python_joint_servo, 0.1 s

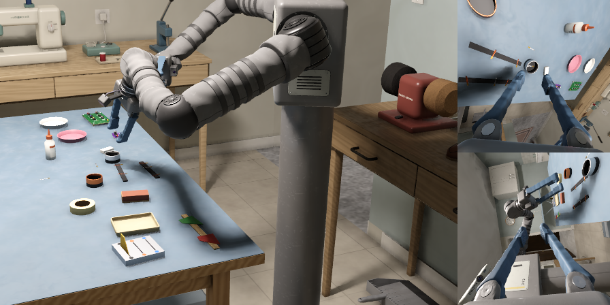R joints 91 64 -127 103 -143 -67 -25, 450 -153 209, 1 100 1, 0 1 -100, 30. L joints 64 35 -72 111 -146 85 88, 543 35 107, 32 -36 -87, 57 -66 49, 40. Camera 171 1908 765, 3 -93 -36, -100 -3 2
right.servo_j([1.592, 1.110, -2.213, 1.793, -2.489, -1.169, -0.434])
right.gripper.move(0.030)
left.servo_j([1.109, 0.615, -1.265, 1.941, -2.544, 1.492, 1.539])
left.gripper.move(0.040)

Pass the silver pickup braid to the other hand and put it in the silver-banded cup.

left.servo_j([0.963, 0.810, -1.122, 2.171, -2.559, 1.293, 1.626])
left.gripper.move(0.041)
